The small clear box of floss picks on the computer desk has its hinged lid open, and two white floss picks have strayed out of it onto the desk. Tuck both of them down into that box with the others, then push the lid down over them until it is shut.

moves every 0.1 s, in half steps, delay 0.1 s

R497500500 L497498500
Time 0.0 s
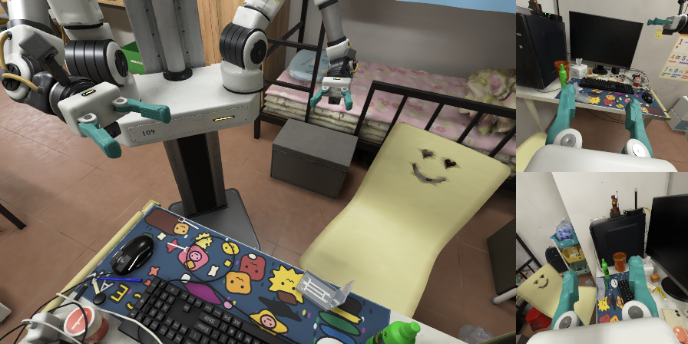C546 R464551316588507453454496412072e408498400 L546587391465506407408513536072e527517460

R497494500 L497494500
R497482500e500484500 L497482500e500484500
R497464500e500466500 L498466501e501466502
R498450501e500452500 L498448501e500450500
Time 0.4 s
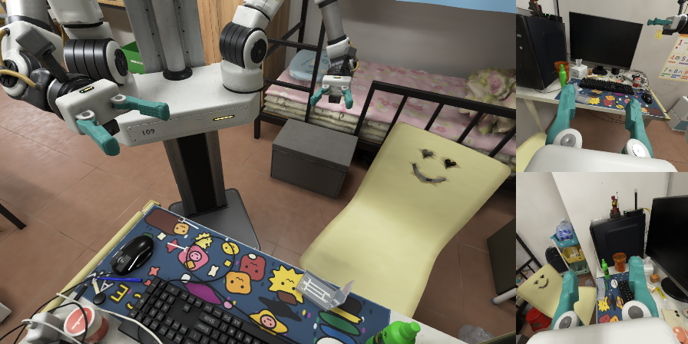C546 R464549316588507453454496412072e408497400 L546585391465506407408513536072e526516460

R498440501e501450507 L498438501e493442495
R498440501e499450508 L499438498e493442495
R497448500e498452501 L499448498e499450498
R497454500e499454498 L497452500e501456502
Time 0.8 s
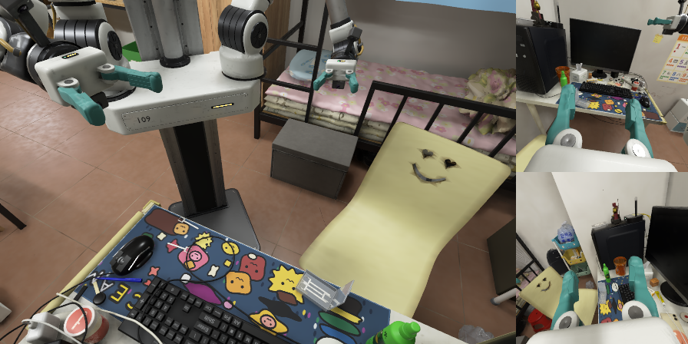C546 R464539316588507453453496412072e408488401 L546574391465507407408513536072e525506460

R499454498e500454497 L497454500e501456502
R497452500e502454499 L497452500e500454500
R497454500e500452497 L497456500e503456500
R497464500e501452489 L498464501e509462505
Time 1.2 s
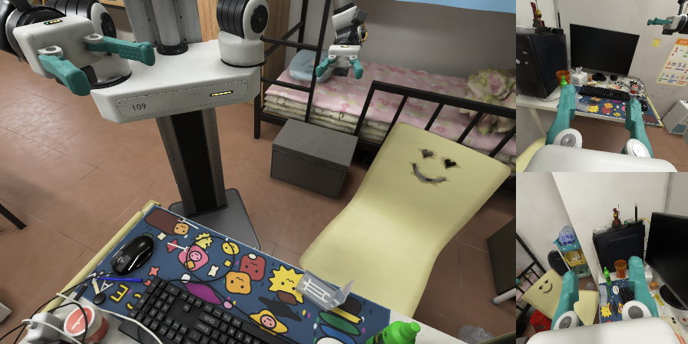C546 R464530316588507453454496412072e408479401 L546565391465506407408513536072e526497460

Re501468489 L500480500e508478507
R497494500
hold
hold
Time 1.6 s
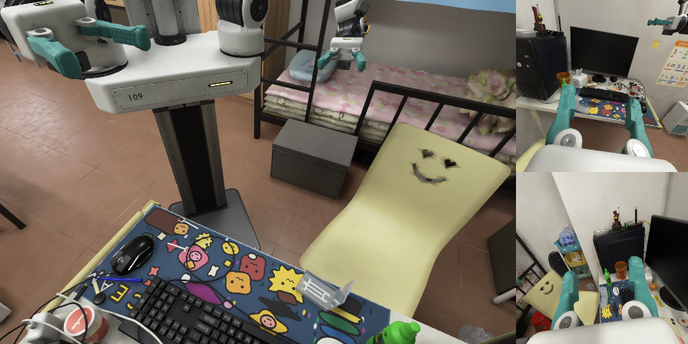C546 R464527316588507453454496412072e408473400 L546562391465506407408513536072e527492461

hold
hold
L489510483506500498460
L483524463510500497460
L474540439517500496460
